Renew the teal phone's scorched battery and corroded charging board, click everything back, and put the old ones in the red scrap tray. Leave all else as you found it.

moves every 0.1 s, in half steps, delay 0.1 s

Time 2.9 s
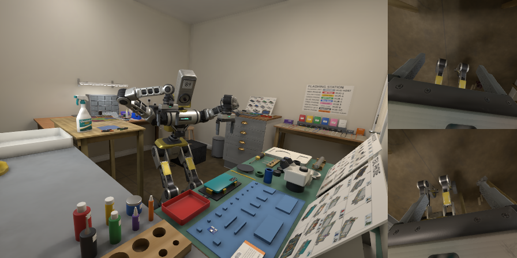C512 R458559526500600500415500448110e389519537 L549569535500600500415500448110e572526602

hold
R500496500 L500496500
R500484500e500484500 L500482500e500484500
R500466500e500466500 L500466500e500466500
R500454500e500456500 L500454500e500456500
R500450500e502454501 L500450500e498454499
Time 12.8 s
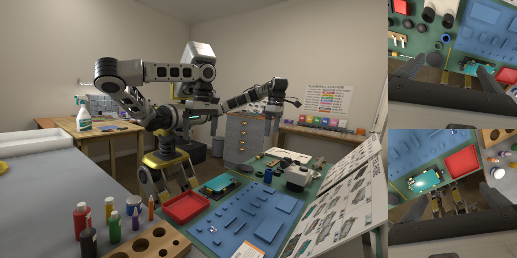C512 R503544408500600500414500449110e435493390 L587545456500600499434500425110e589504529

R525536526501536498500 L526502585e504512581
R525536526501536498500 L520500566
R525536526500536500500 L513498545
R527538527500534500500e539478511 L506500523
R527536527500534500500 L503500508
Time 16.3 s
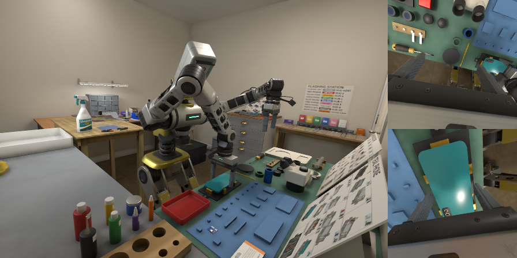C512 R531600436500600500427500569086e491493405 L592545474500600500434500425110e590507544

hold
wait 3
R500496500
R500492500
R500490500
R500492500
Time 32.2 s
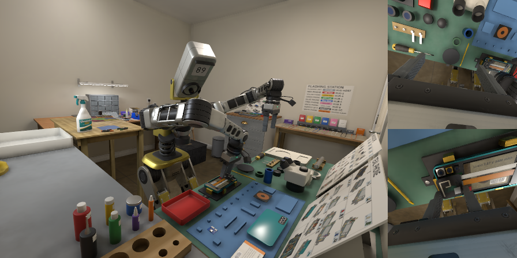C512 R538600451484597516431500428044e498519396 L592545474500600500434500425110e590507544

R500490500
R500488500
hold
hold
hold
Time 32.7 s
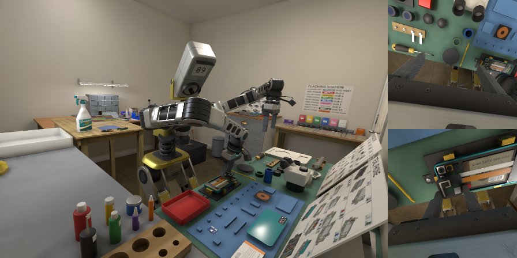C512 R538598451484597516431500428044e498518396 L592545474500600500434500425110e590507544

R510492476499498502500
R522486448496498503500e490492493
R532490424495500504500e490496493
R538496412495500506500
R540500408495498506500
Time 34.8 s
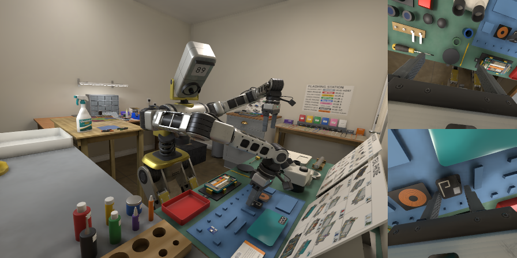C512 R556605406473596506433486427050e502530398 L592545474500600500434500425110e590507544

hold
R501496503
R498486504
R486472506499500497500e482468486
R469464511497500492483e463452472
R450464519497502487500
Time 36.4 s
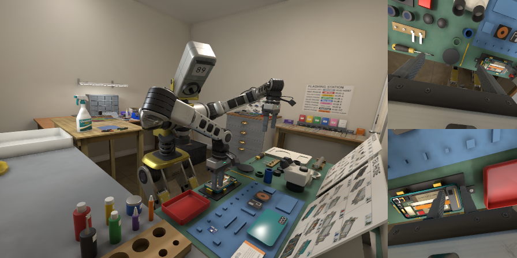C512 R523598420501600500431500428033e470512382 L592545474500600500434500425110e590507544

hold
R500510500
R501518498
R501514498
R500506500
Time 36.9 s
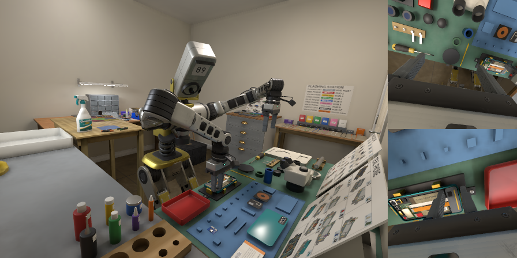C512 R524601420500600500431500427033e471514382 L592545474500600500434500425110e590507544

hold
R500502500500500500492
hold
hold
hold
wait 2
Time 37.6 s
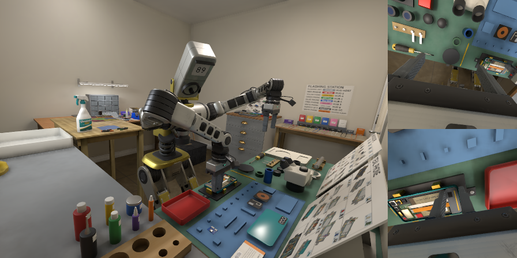C512 R524600420500600500431500427028e471514382 L592545474500600500434500425110e590507544

hold
R501500503504500497500
R502498501507500495500
R502498501509500491500
R502498501505500494519
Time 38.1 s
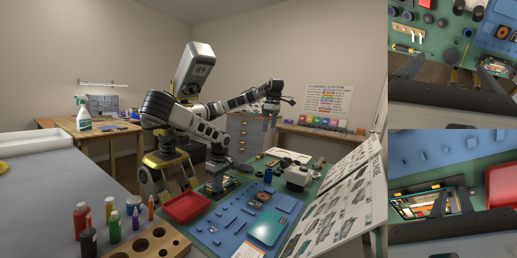C512 R524600419504600504431506428027e467515381 L592545474500600500434500425110e590507544

R502498501504500497500
hold
hold
R498500499496506498500
R497500496490516497500
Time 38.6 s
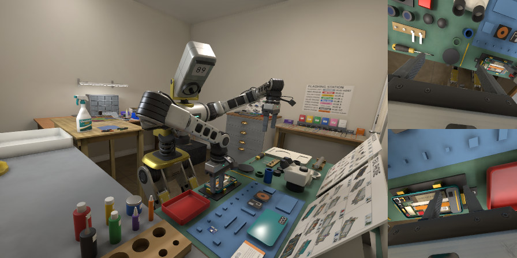C512 R524600420506600504430507429046e466515380 L592545474500600500434500425110e590507544

R498498495484522496500
R498498495484524496500
R501498494484526496500
R501500494484526496500
R500500496487520495500
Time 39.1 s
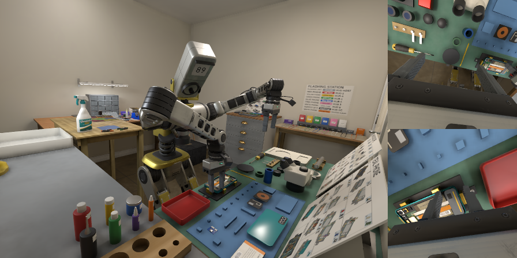C512 R524600418508599488416501446046e471511383 L592545474500600500434500425110e590507544

hold
hold
hold
R500500500500500500476
hold
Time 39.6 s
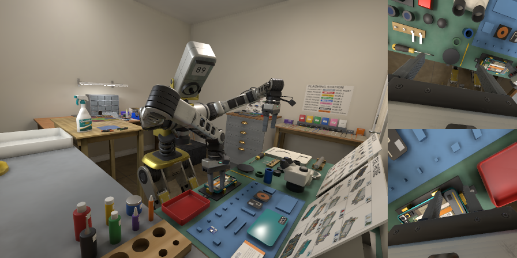C512 R523600418509598485414500449025e472511383 L592545474500600500434500425110e590507544

hold
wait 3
R500498500
R501496498500498500500
R510496489500484500500
R522498480500470500500e494496499
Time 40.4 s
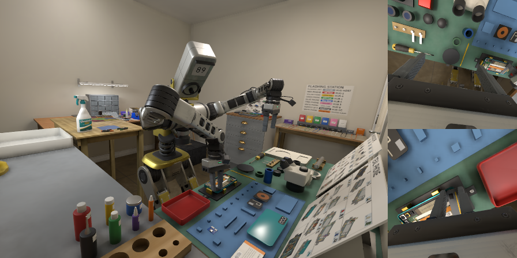C512 R524599417510598485416500445025e471511383 L592545474500600500434500425110e590507544

R525500477500464500500
R523500478500466500500
R514502487500480500500
R505504496500494500507
R502504501
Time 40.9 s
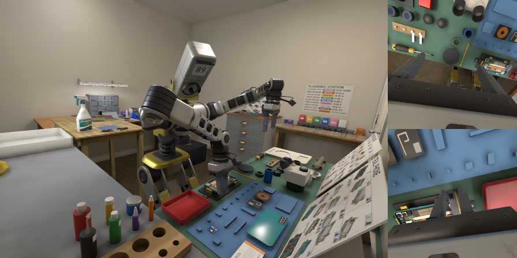C512 R529599413513598488431500428030e470511382 L592545474500600500434500425110e590507544

R500502500500500500500
hold
R500500500502500501500
R498502504505500507500
R495504504512500513500
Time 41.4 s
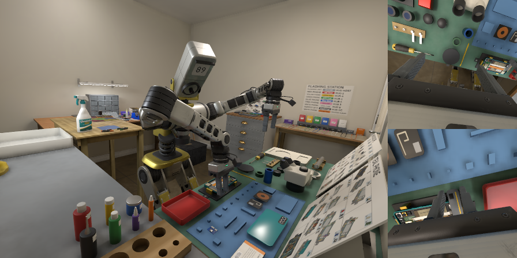C512 R529600413510599490431500428032e470512382 L592545474500600500434500425110e590507544

R495504506516500517500
R495502504517500515500
R498502504509498509500
R497500501503500504500
hold
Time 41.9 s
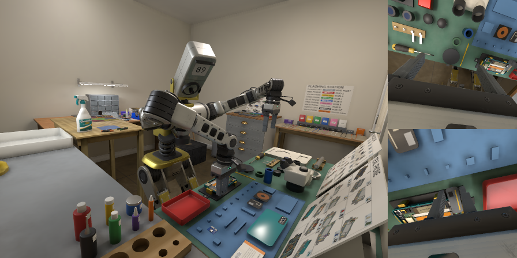C512 R528601414500600500431500427032e471514382 L592545474500600500434500425110e590507544

R500500500
R502500501500500500497
hold
R500500500
R498500499500500500497
hold
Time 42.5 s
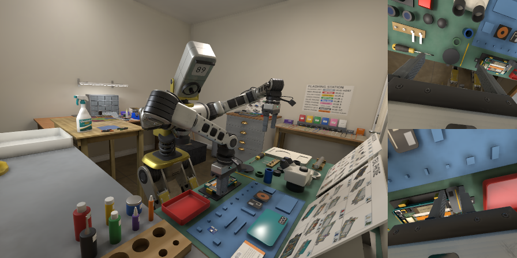C512 R528600414500600500431500428026e471514382 L592545474500600500434500425110e590507544

R500500500500500500497
hold
hold
hold
R500498500
R500494500
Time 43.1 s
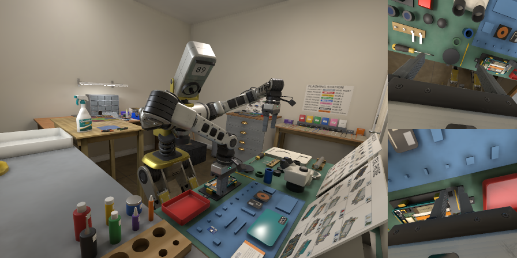C512 R528600414500600500431500428025e471514382 L592545474500600500434500425110e590507544

R500490500
R500488500
hold
hold
hold
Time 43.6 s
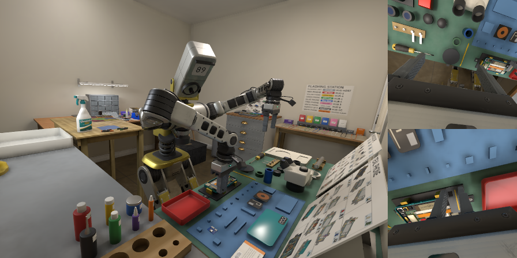C512 R528598414500600500431500428025e470513382 L592545474500600500434500425110e590507544

R518492482
R539486464
R555490450500498500500
R564498441e533508510
R569504436
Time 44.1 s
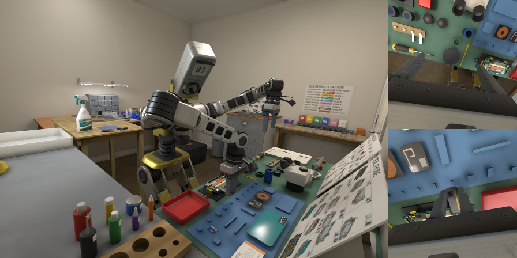C512 R539596403500600500432500427025e475515383 L592545474500600500434500425110e590507544

R567510440
R558524449500498500500
R546536458
R529538474
R514530487
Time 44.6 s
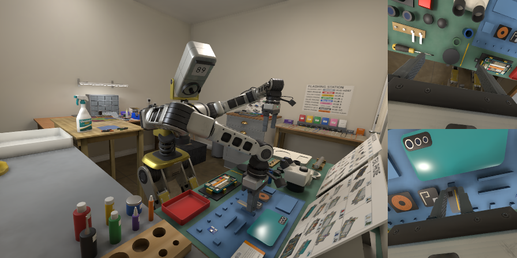C512 R552603391499600501432500427025e485524386 L592545474500600500434500425110e590507544

R505516496
R501506498
hold
hold
R500502500498500499506
hold
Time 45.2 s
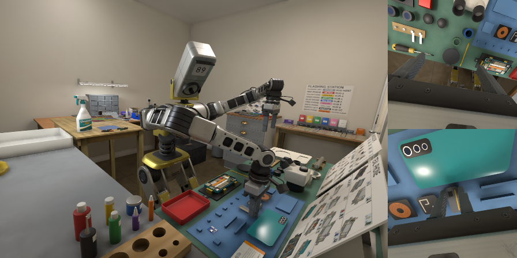C512 R553605390500600500432500427025e486525386 L592545474500600500434500425110e590507544

hold
hold
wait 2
R500490500
R498480504
R493470519497500496500
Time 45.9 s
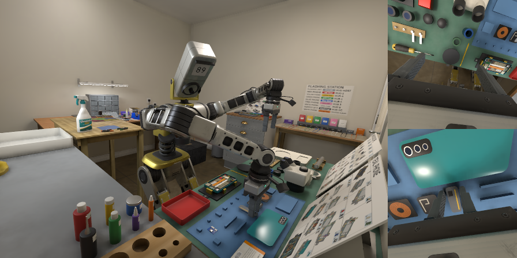C512 R553603391500600500432500426031e485524386 L592545474500600500434500425110e590507544

R487464538495500493496
R480466553489500490500
R476474564486500488500e484452505
R471486575485500486500e492452512
R468494585483500485500
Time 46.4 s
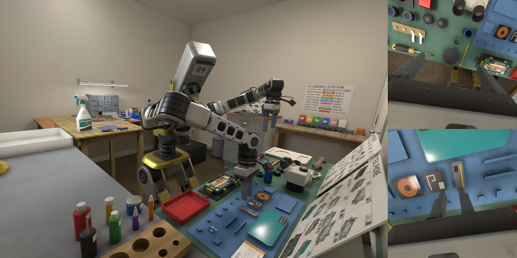C512 R547596406510599489432499426027e481512387 L592545474500600500434500425110e590507544

R466498588483500485500
R467498591483500485500
R467498591482502482500
R466498588482502482500
R468500585482502482500
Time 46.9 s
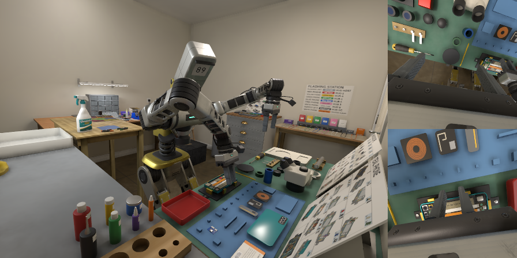C512 R538595430526592472432497427027e490504396 L592545474500600500434500425110e590507544

R471502579481500484500
R477508562488500489500
R482516545495502493500
R491514522
R498504508500500500500
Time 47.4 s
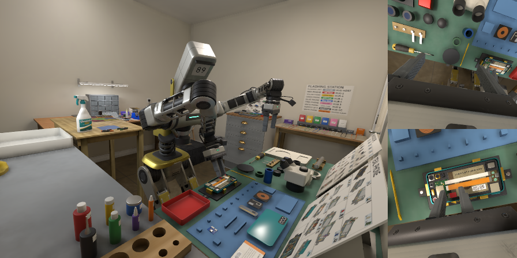C512 R532598445534586463431496428027e504505410 L592545474500600500434500425110e590507544

R500500500
hold
hold
hold
R500508500
R500514500
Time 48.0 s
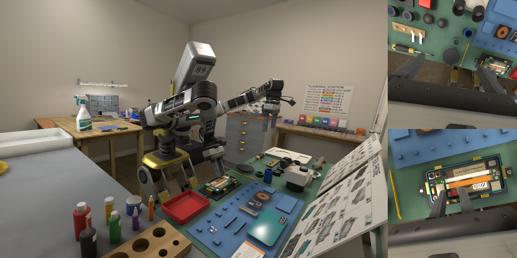C512 R532598445534586463431496428027e504506410 L592545474500600500434500425110e590507544

R500510500
hold
R497502496
R494502495
R493502492
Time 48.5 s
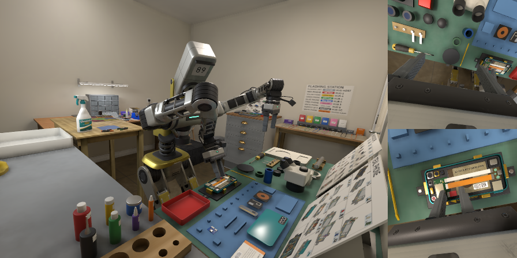C512 R532599445534586463431497427027e504507409 L592545474500600500434500425110e590507544

R495500493
hold
R499500497
R501496498
R502492496
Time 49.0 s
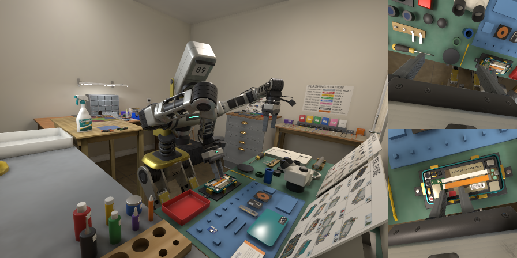C512 R531599444534587463431496428027e503506409 L592545474500600500434500425110e590507544

R503494490501500498500
R502498483
R502500479
R502500479503500499500
R502504487
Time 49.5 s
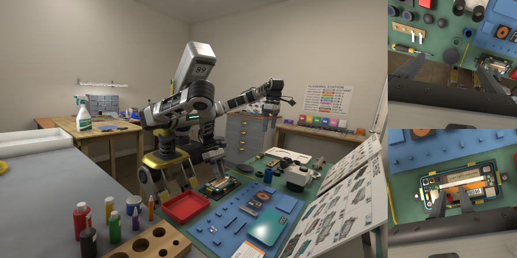C512 R532598439535587464431498428027e499505404 L592545474500600500434500425110e590507544

R500506496
R497506501
R495502504
R495500506
R494500508e506496510
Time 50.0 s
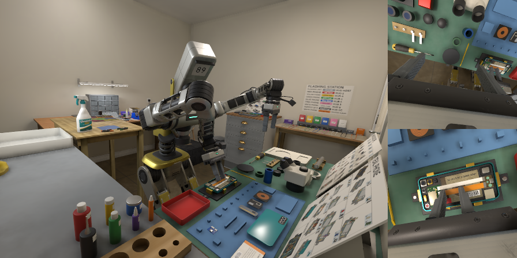C512 R531599439535587465431498428027e500506404 L592545474500600500434500425110e590507544

R493502505
R494502504
R496500503
hold
R500496500
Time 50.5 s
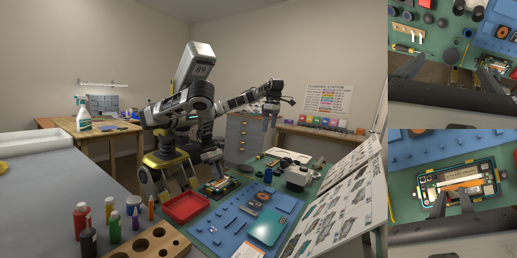C512 R530599441535587465431498428027e500505405 L592545474500600500434500425110e590507544

R502492501
R505492507
R505496516501500498500
R505498521
R505500521501500498500
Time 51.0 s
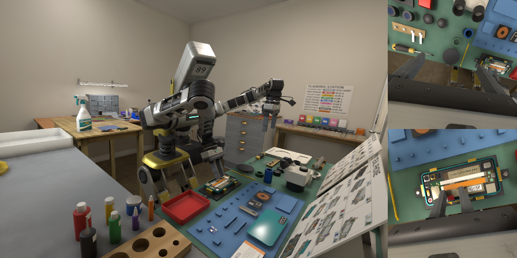C512 R531598443536587465431499427027e502505407 L592545474500600500434500425110e590507544

R504500513
hold
hold
hold
R501508498
R499514497
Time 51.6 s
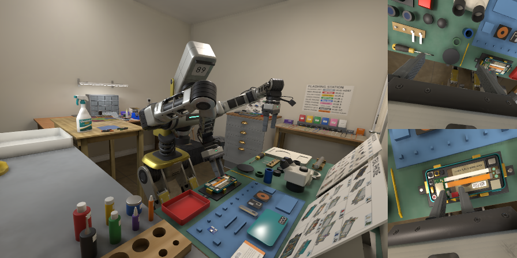C512 R532598445536586465431500428027e503506408 L592545474500600500434500425110e590507544

R500510500
hold
hold
hold
R500502500500500500497
hold
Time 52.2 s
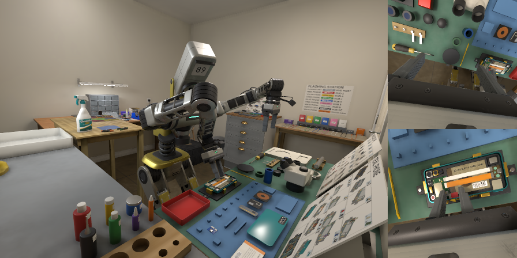C512 R532599445536586465431500428024e504507409 L592545474500600500434500425110e590507544

R498502499500500500497
hold
R498502499502500501497
hold
hold
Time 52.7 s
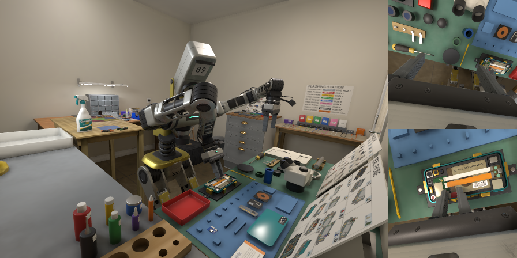C512 R532599445537587466431501428020e503507408 L592545474500600500434500425110e590507544

hold
R498500499
R500496500
R501492498
R500488500
R500490500
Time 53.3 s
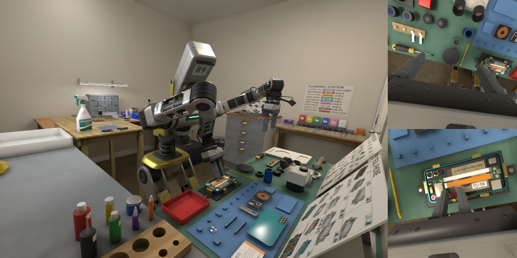C512 R531598445536587466431500428020e502506408 L592545474500600500434500425110e590507544

hold
hold
hold
R509492478
R520484452
R529486430
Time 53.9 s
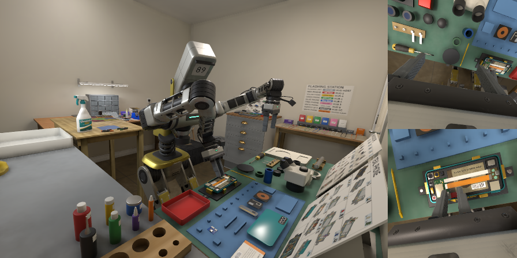C512 R533596442536587466431500427020e498504404 L592545474500600500434500425110e590507544

R536496417
R538502412e452498462
R537508415
R531522426
R523536442e484548465
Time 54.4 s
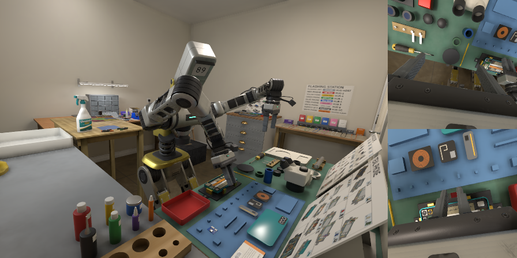C512 R542596419536587466431500428020e487505393 L592545474500600500434500425110e590507544

R516536463e492552471
R507530481498500499500e497542480
R503516495e497524487
hold
hold
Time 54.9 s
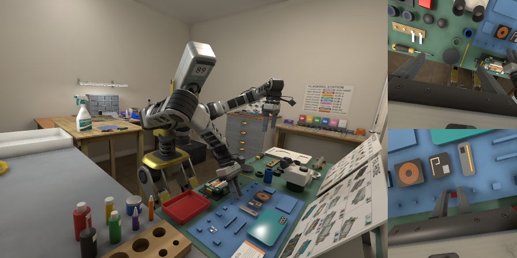C512 R545604412536587466431500427020e485514389 L592545474500600500434500425110e590507544

hold
R500500500500500500506
hold
hold
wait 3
R500492500
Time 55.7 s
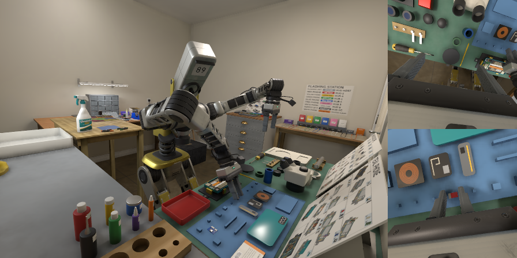C512 R545604412536586465431500427026e485514389 L592545474500600500434500425110e590507544

R498482504
R488470519503500504500
R474464538507500508540
R460470560512500513540
R451482574515500514540
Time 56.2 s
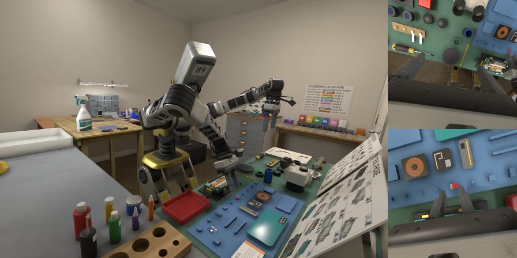C512 R540596420532590470431500427059e484508390 L592545474500600500434500425110e590507544

R455502567513500514540
R466516548508500511540
R482514527e516502508
Re506496505
R499500502502500501500
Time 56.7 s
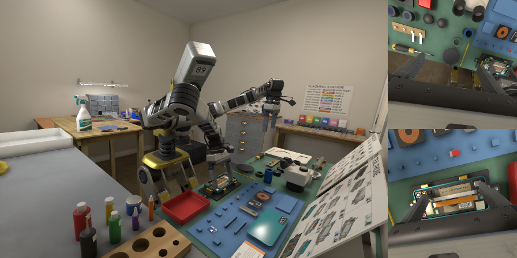C512 R532598431525594476431500427108e487508392 L592545474500600500434500425110e590507544

hold
hold
R501510498
R501518498
hold
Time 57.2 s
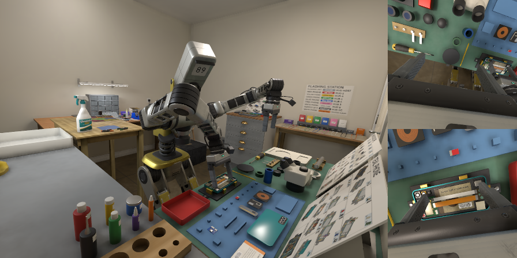C512 R533600431525594477431500427108e488510392 L592545474500600500434500425110e590507544

hold
R500502500
hold
R500502500500500500494
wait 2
R500502500499500502494
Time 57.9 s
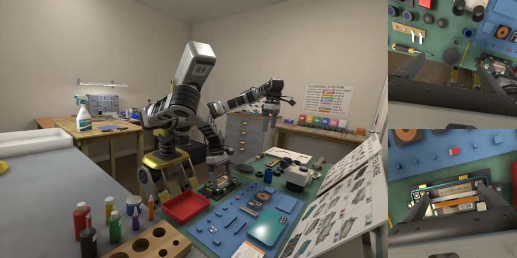C512 R533600431525594477431501427102e487510392 L592545474500600500434500425110e590507544

hold
R500502500500500500494
hold
R500500500
R500496500
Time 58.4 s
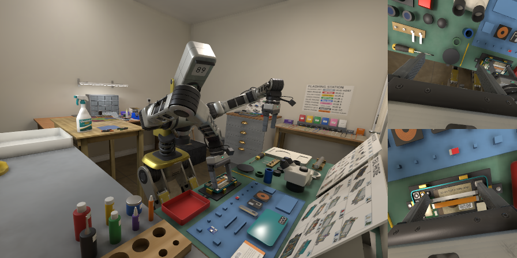C512 R533600431525594477431501427102e487510391 L592545474500600500434500425110e590507544

R500494500
R500496500
R500494500
R500490500
R500492500
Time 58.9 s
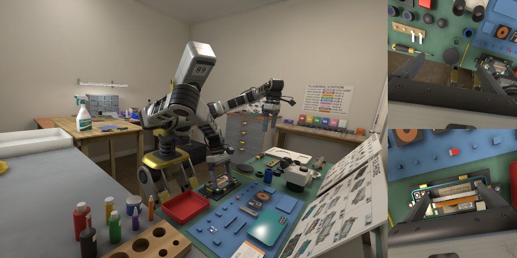C512 R532598431525594477431500427101e487509392 L592545474500600500434500425110e590507544

hold
hold
R502492474500500500508
R506484445
R510488420
